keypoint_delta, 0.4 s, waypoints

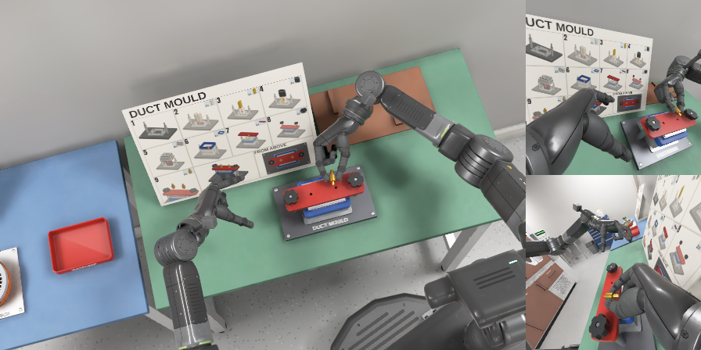R 17 1519 542, 4 42 -91, -100 0 -5, 2, tips 16 36 124, 16 61 125, 7 44 68, -10 40 60, -21 39 54. L -191 1500 480, 72 67 18, 24 0 -97, 96, tips 15 11 123, 24 -102 125, 6 -105 125, -10 -40 66, -21 -39 59. Base. Camera 1641, -9 94 34, 100 10 0

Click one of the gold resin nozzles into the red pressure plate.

R500487499496500501505500501t500507498i501493498m500500496r500502497l500501498 L501500500498500504500500495t500499501i499499499r500499499l500500500 B500500501
